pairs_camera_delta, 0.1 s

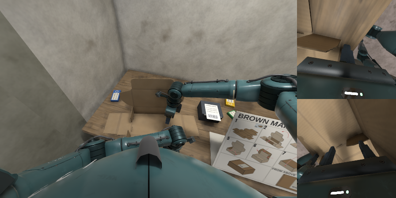R 119 99 647, -1 65 76, 36 -70 61, 74. L 108 280 581, 0 68 74, -3 74 -67, 0. Base. Head 0 48. Camera 631, 0 -67 -74

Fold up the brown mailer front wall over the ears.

R: position x=+1 y=+7 z=+7 rotation rx=-1.6 ry=-0.5 rz=-0.1 grip=+1 | L: position x=+1 y=-11 z=+11 rotation rx=+0.2 ry=+0.0 rz=-0.2 grip=+1 | base forward=+0 left=+0 turn_left=+0.0 | head pan=-0.1 tilt=+0.0
